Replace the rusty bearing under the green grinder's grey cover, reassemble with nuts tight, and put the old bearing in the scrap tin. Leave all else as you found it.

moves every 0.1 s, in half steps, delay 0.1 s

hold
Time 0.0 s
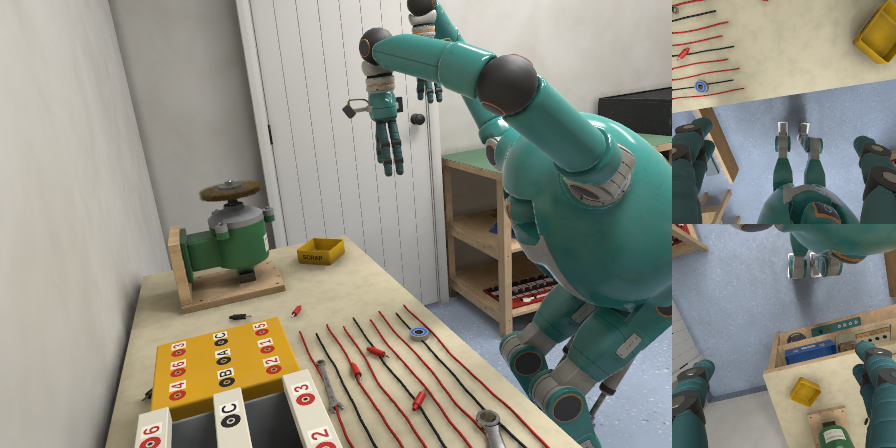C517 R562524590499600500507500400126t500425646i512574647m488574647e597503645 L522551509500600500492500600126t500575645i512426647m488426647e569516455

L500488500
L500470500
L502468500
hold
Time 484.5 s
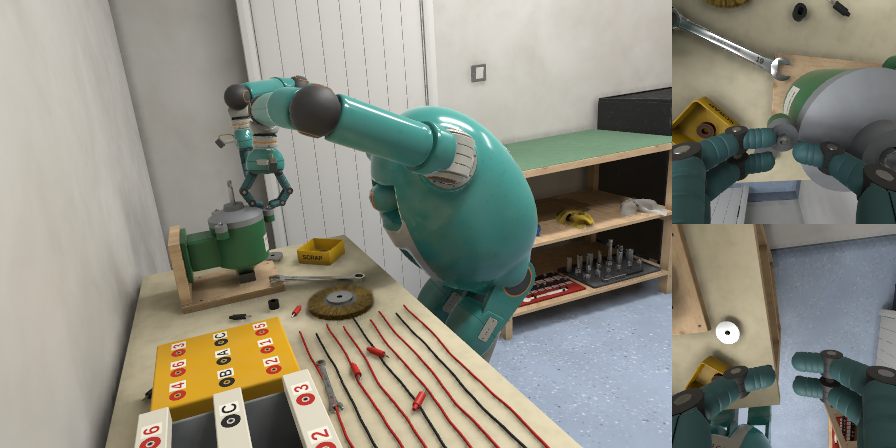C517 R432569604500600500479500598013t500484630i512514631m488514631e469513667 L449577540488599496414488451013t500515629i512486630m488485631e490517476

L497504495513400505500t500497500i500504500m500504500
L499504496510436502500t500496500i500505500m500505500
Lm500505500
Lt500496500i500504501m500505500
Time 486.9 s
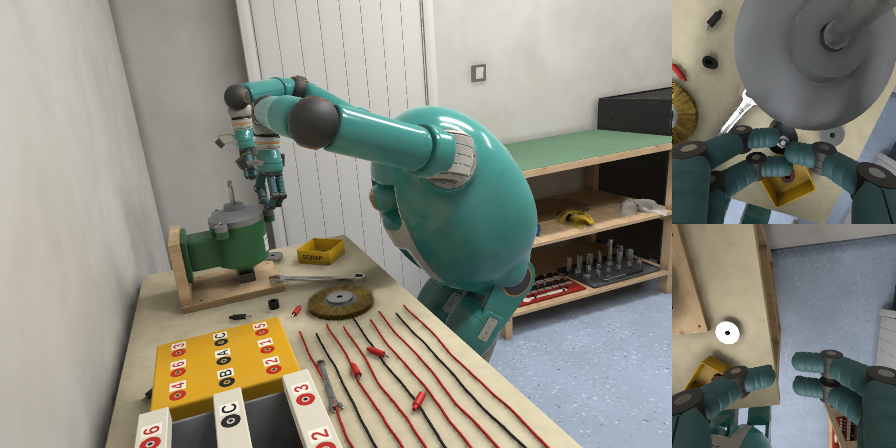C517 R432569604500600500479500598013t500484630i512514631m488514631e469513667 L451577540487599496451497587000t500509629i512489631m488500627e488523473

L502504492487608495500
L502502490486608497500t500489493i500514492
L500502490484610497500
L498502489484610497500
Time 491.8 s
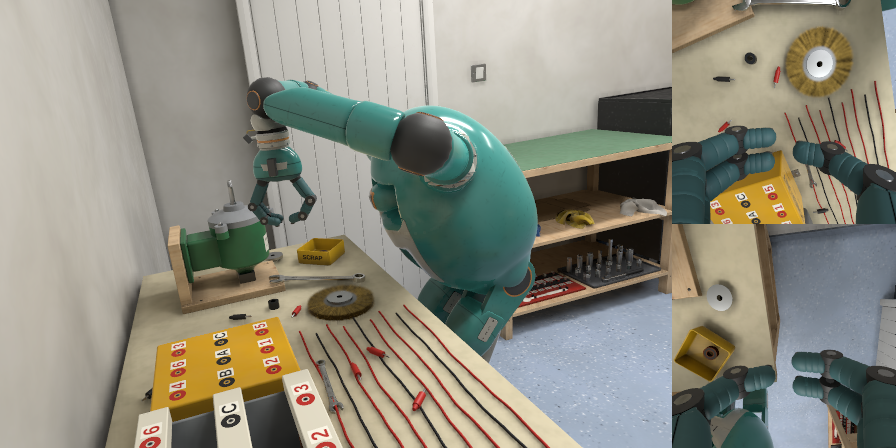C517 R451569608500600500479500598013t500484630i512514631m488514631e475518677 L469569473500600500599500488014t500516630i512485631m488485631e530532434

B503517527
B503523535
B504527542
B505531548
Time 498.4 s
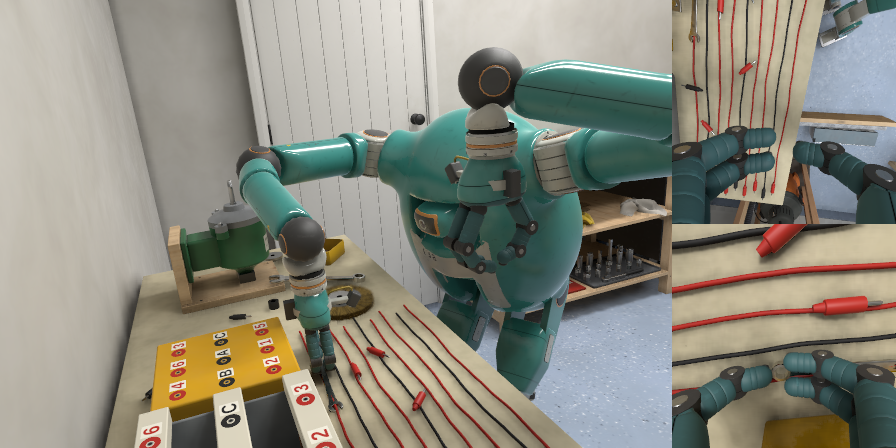C517 R479622435500600499519499402008t500481630i512507630m488507631e455546503 L544569397500600500593500538013t500516630i512485631m488485631e616532393

Rt500505498i500500499m500499499
Rt500507497i500499499m500498498
Rt500505498
R500502502t500505498i500497499
R500500502
R505500503500506500500m500496498
R510500502500510500500
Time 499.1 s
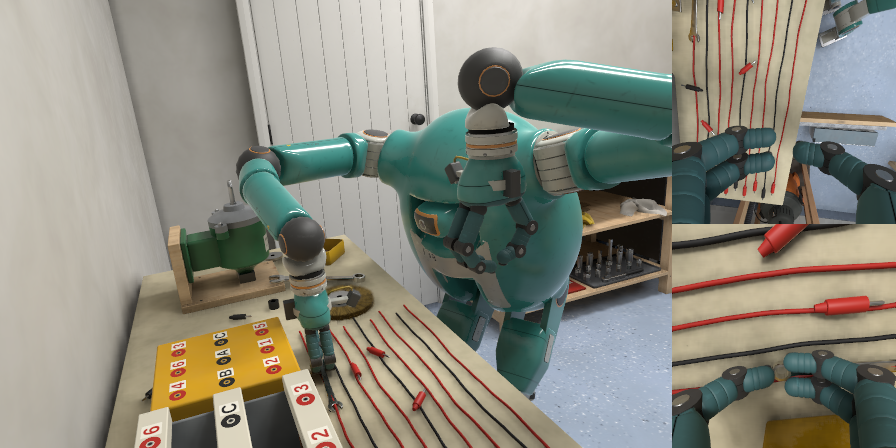C517 R479622435500600500519500402007t500484629i512508630m488508630e455546503 L544569397500600500593500538013t500516630i512485631m488485631e616532393

R512500502500510500500e505488495
R512500502500510500500e505488495
R514500501500512500500e506494493
R512500500500512500500t500503499i500497499m500497499e503502495
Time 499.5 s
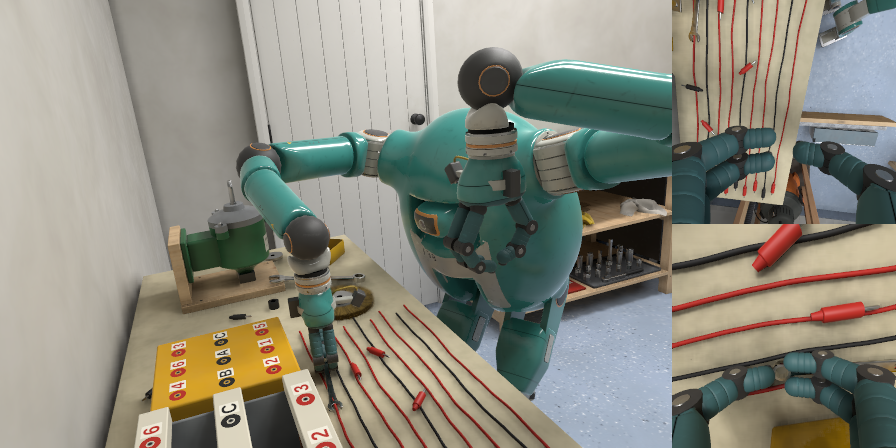C517 R482622436500600500510500401007t500484629i512508630m488508630e456544503 L544569397500600500593500538013t500516630i512485631m488485631e616532393

Rt500501500i500499500m500499500
Rt500499500i500501500m500501500
Rt500497500i500502500m500502500
Rt500496500i500504500m500504500
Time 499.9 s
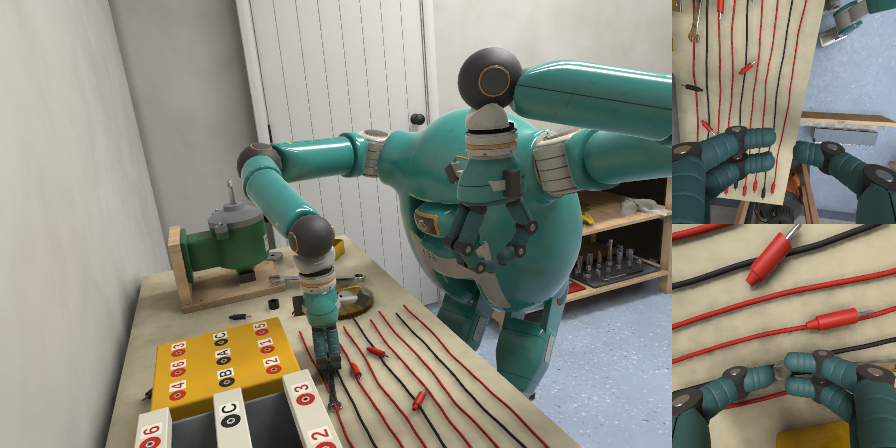C517 R483622436500600500506500400008t500484629i512508631m488508631e456544502 L544569397500600500593500538013t500516630i512485631m488485631e616532393

Rt500495500i500505500m500505500
Rt500496500i500510500m500510500
Rt500499500i500510500m500510500
Ri500507500m500507500
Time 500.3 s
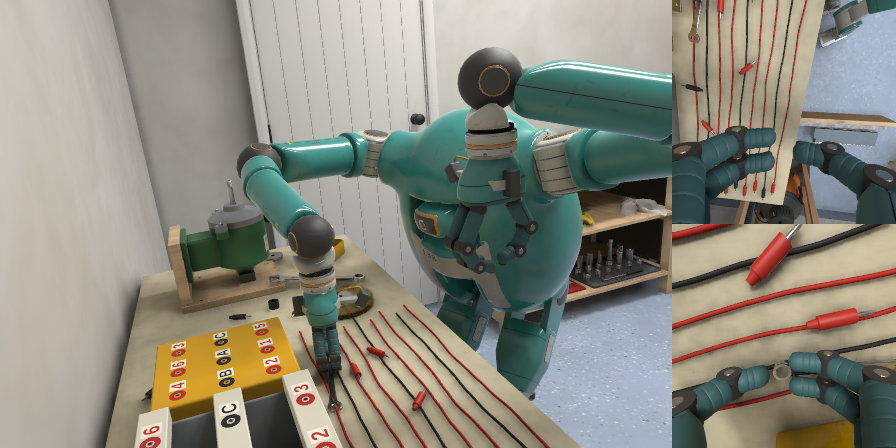C517 R483622436500600500506500400020t500478629i512515630m488515631e456544502 L544569397500600500593500538013t500516630i512485631m488485631e616532393

Ri500503500m500503500
R502498500
R502488500
R500480500
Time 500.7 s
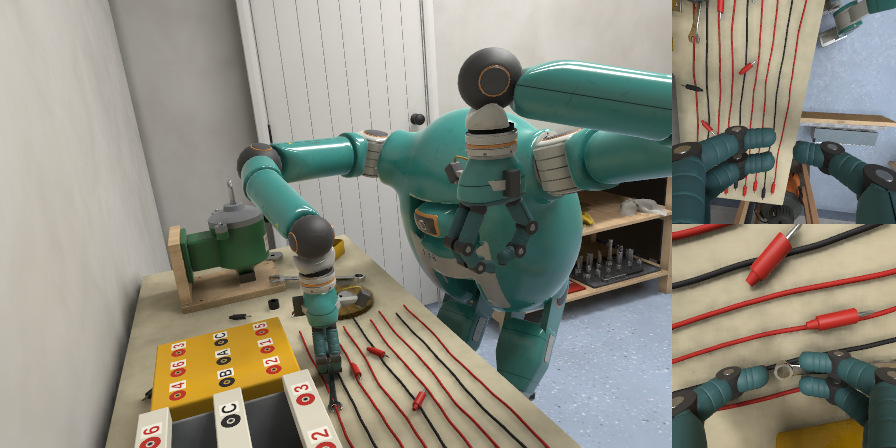C517 R483622436500600500506500400024t500479629i512520630m488519631e456544502 L544569397500600500593500538013t500516630i512485631m488485631e616532393

R498484500
hold
hold
R500500500
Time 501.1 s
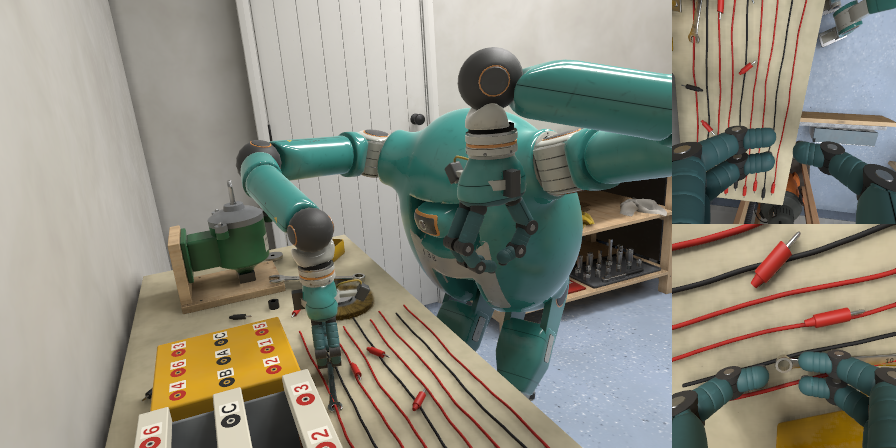C517 R483619436500600500506500400024t500479629i512520630m488519631e456543503 L544569397500600500593500538013t500516630i512485631m488485631e616532393

hold
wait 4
R500496500500464500500
R500492500500428500500
R500492502502412500500e500500500
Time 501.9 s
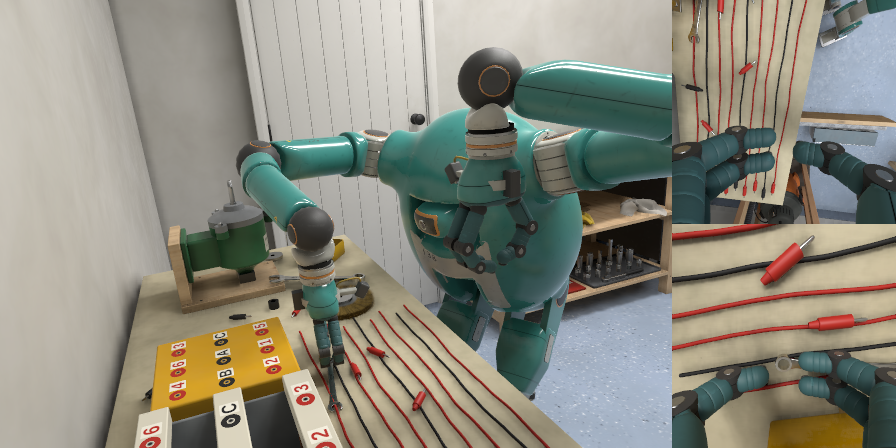C517 R483618436500600500532500405024t500479629i512520630m488519631e456543503 L544569397500600500593500538013t500516630i512485631m488485631e616532393

R500492500502410500500e500500502
R500492500500410500500e500498500
R500494500500410498500
R500494500500410498500
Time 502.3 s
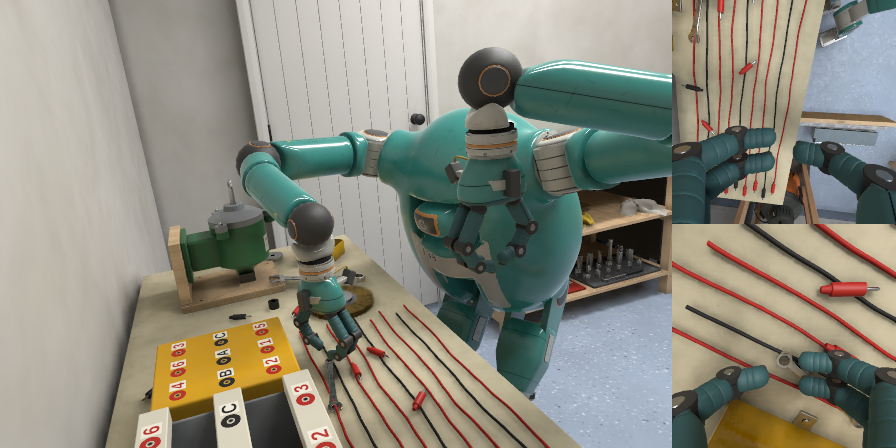C517 R483616436500600500584500446024t500479629i512520630m488519631e455543503 L544569397500600500593500538013t500516630i512485631m488485631e616532393

R500492500500412500500
R500492500500410500500e500496502
R500492500500410500500
R498490498500412500500
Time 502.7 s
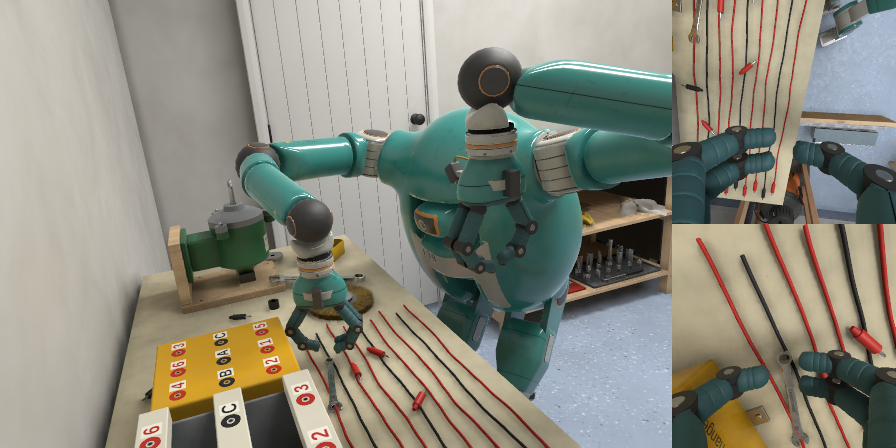C517 R483614436500600500599500510024t500479629i512520630m488519631e455544504 L544569397500600500593500538013t500516630i512485631m488485631e616532393

R497492495500420500500
R497494495500450500500
R500498500500482500500
hold
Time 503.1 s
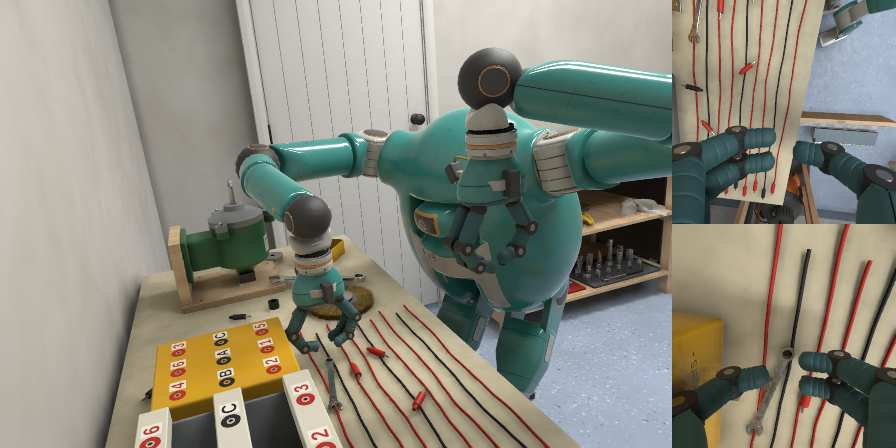C517 R482613435500600500588500547024t500479629i512520630m488519631e455545504 L544569397500600500593500538013t500516630i512485631m488485631e616532393

R500500500
R500504500
R500518498
R502532498
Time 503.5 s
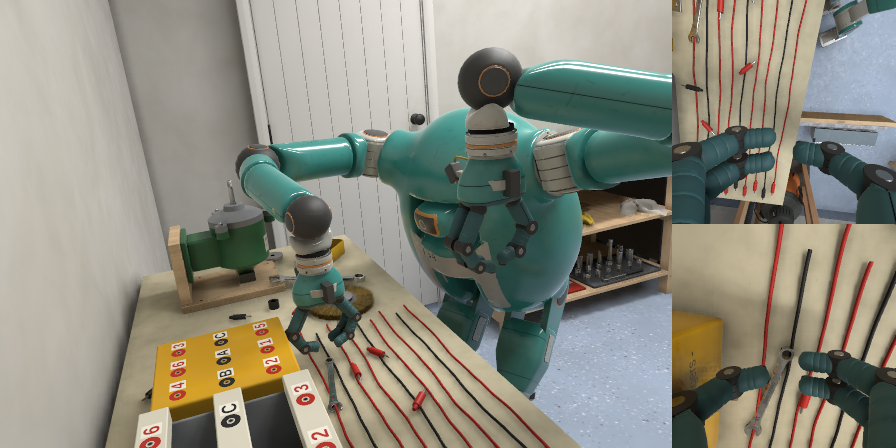C517 R483614435500600500588501547024t500479629i512520630m488519631e455545504 L544569397500600500593500538013t500516630i512485631m488485631e616532393

R500538498e504516493
R500536498e504514493
R502528498500500498500e503512495
R502516500
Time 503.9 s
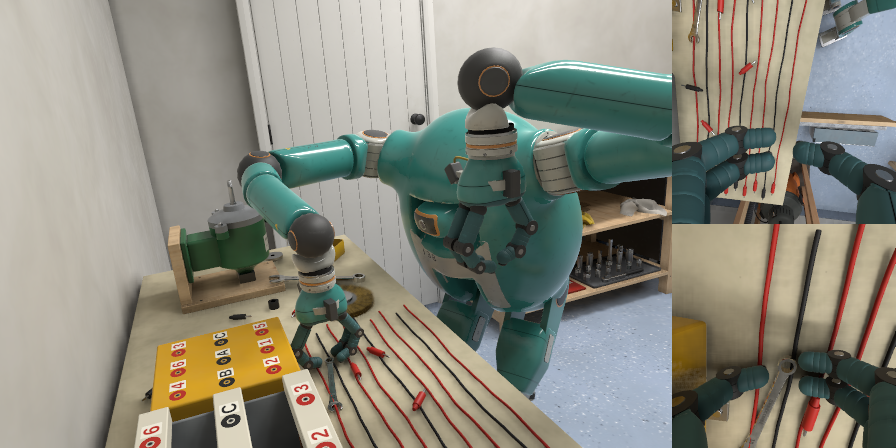C517 R483622435500600500588500547024t500479629i512520630m488519631e456549502 L544569397500600500593500538013t500516630i512485631m488485631e616532393

R500506500
hold
hold
R497504504
hold
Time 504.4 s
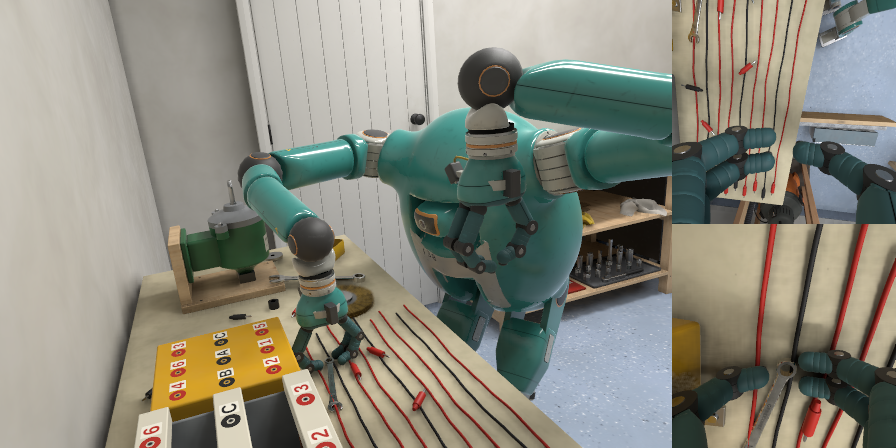C517 R483622435501600500588500547023t500479629i512520630m488519630e456549502 L544569397500600500593500538013t500516630i512485631m488485631e616532393

Ri500500501
R499504504t500505501i500496501m500496501
hold
Ri500495500m500495500
R498506502t500503500i500495500m500495500
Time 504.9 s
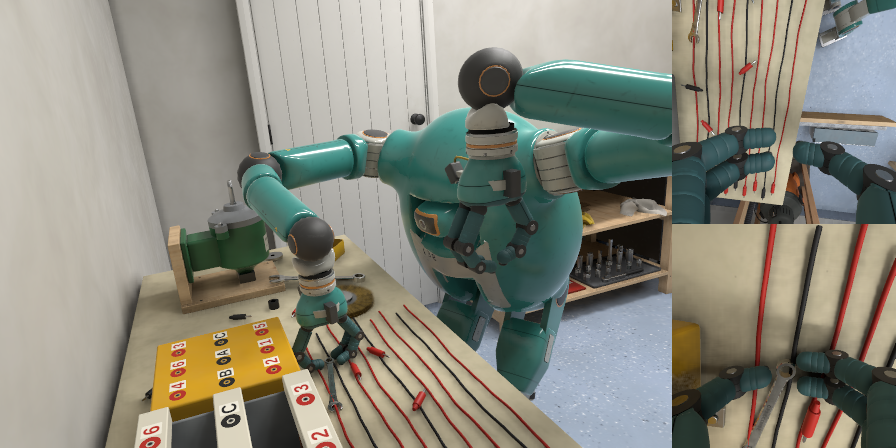C517 R483622435501600500588500547016t500483629i512517631m488517631e455549503 L544569397500600500593500538013t500516630i512485631m488485631e616532393

Rt500503500i500495500m500495500
Ri500495500m500495500
Rt500503500i500495500m500495500
Rt500498500i500501500m500495500
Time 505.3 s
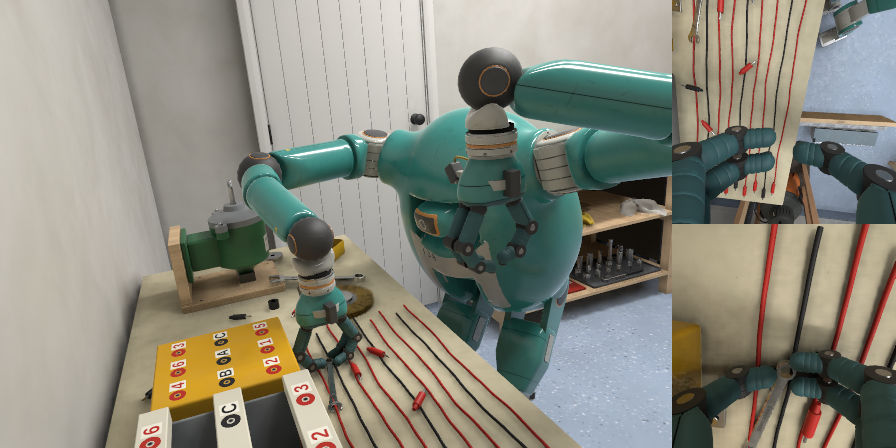C517 R483622435501600500588500547009t500486629i512512631m488511630e455549503 L544569397500600500593500538013t500516630i512485631m488485631e616532393

Ri500501500m500495500
Rm500495500
Rt500501500i500499500m500501500
Rt500504499i500498499m500500499
Rt500506498i500496499m500499499
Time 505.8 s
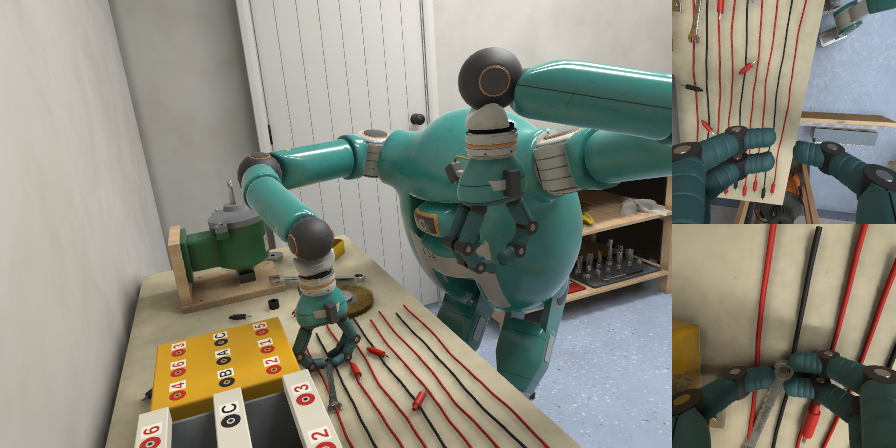C517 R483622435501600500588500547008t500484629i512512630m488507630e455549503 L544569397500600500593500538013t500516630i512485631m488485631e616532393

hold
Ri500496499m500497499
R500496502
R500490502i500495498
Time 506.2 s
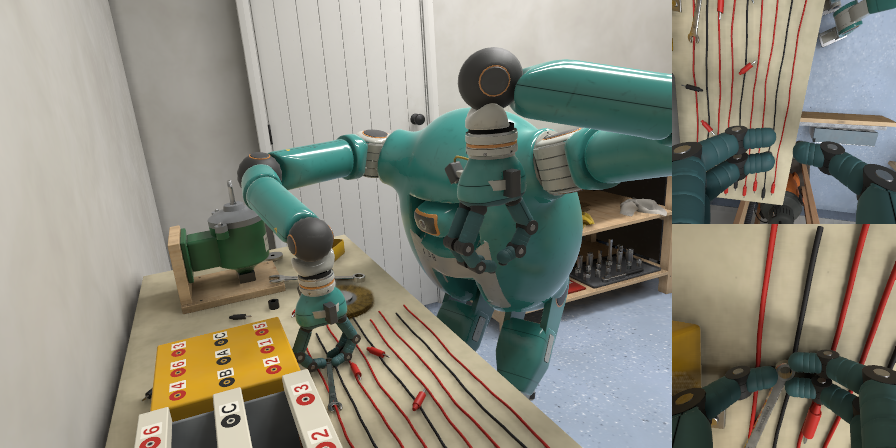C517 R483622435501600500588500547006t500486629i512512630m488508630e455549503 L544569397500600500593500538013t500516630i512485631m488485631e616532393

R500484500
R500478500t500503499i500496498m500498499
R500468500
R500462500
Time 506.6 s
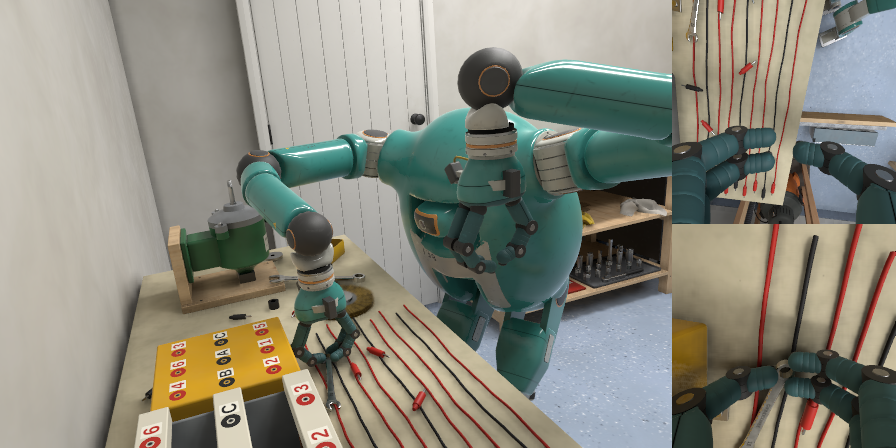C517 R483619436501600500588499547006t500486629i512512631m488508630e455548503 L544569397500600500593500538013t500516630i512485631m488485631e616532393

R500472500
R500490500
hold
hold
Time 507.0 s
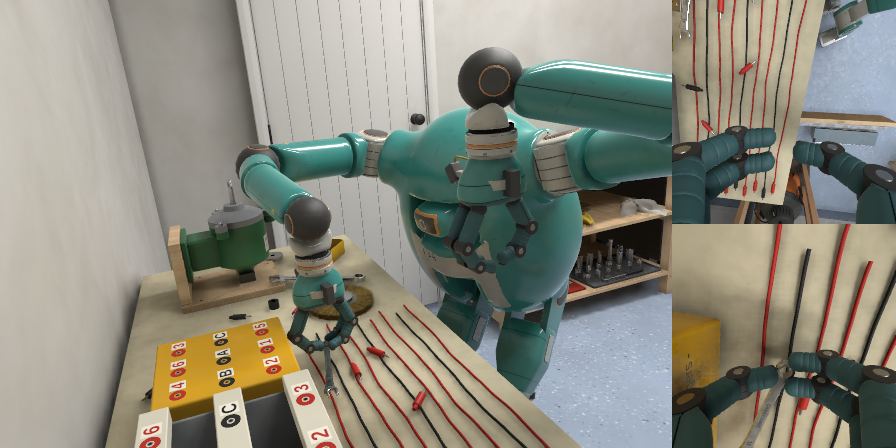C517 R483614436501600500588499547006t500487629i512512631m488508630e455545504 L544569397500600500593500538013t500516630i512485631m488485631e616532393

R507476514500510500500t500505498i500495497m500497498
R516452530500522500500t500506497i500494497m500496497
R523452546498536500500i500493497m500495497e483462533
R527468557498546498500e480470539
